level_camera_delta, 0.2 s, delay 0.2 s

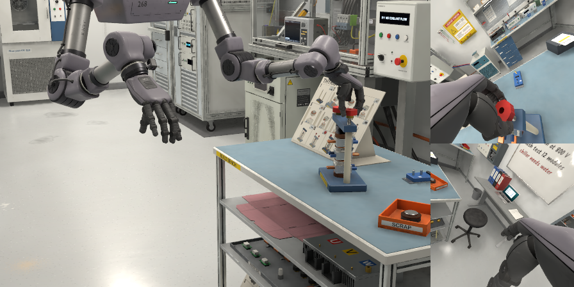R -139 344 1436, 0 100 0, 71 0 -71, 96, tips 15 -12 123, 26 105 124, 5 106 125, -16 106 122, -40 102 103. L 415 400 1917, -1 100 -1, -84 -1 -54, 35, tips 15 -21 125, 23 -71 125, 5 -71 125, -12 -43 56, -28 -40 51. Base. Camera 657, 0 25 97, 100 1 0

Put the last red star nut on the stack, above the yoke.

R500500500 L499503500501500500485t501486498i500508499m500506498r500501500l500501501 B500500500
